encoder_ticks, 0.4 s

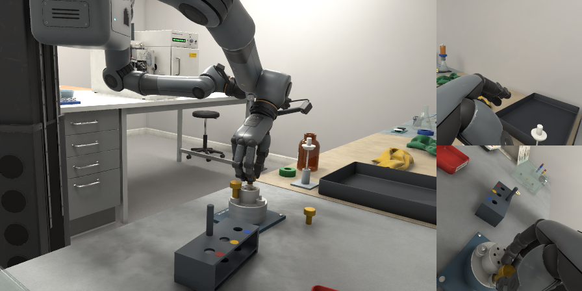R joints 64 40 -90 96 84 -100 -159, 455 -163 98, 0 0 -100, -64 -77 0, 18, tips 17 30 124, 25 63 124, 6 66 125, -14 43 56. L joints -12 34 -24 117 -1 -21 75, 542 152 216, 43 -64 -64, -90 -29 -32, 96, tips 17 13 122, 29 -106 123, 6 -107 125, -18 -107 121. Torso joints 772. Base. Camera 341 -971 337, 4 98 -21, 100 -3 4
2777,2501,1022,3136,3003,907,243,18,17,30,124,25,63,124,6,66,125,-14,43,56,1917,2432,1770,3382,2033,1805,2904,96,17,13,122,29,-106,123,6,-107,125,-18,-107,121,772,0,0,2048

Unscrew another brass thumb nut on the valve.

2717,2534,1142,3048,3173,967,536,23,17,28,124,25,67,124,6,68,125,-13,42,57,1916,2431,1770,3381,2032,1806,2904,96,17,13,122,29,-106,124,6,-107,125,-18,-107,121,773,0,0,2048
